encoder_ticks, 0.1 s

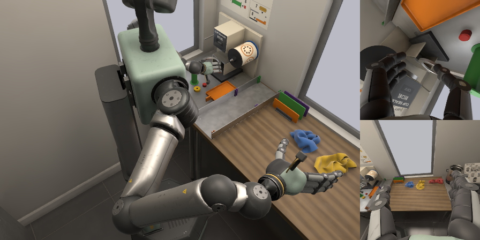R joints 110 136 -67 118 -58 41 171, 321 -552 673, 90 32 -29, 33 -94 -3, 126, tips 0 -75 145, 23 74 147, 0 74 147, -23 74 147. L joints 15 66 -68 106 31 -57 27, 514 456 164, 70 41 -59, -71 51 -49, 60, tips 0 40 145, 23 -38 147, 0 -38 147, -23 -37 146. Torso joints 941. Base. Camera -100 -846 1317, 18 64 -75, 95 -32 -4
3297,3600,1285,3396,1384,2514,3997,126,0,-75,145,23,74,147,0,74,147,-23,74,147,2222,2804,1274,3256,2405,1400,2356,60,0,40,145,23,-38,147,0,-38,147,-23,-37,146,941,0,0,2048

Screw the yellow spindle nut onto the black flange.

3297,3600,1284,3396,1384,2513,3997,126,0,-75,145,23,74,147,0,74,147,-23,74,147,2189,2830,1384,3278,2128,1374,2598,60,0,40,145,23,-38,147,0,-39,147,-23,-38,146,941,0,0,2048
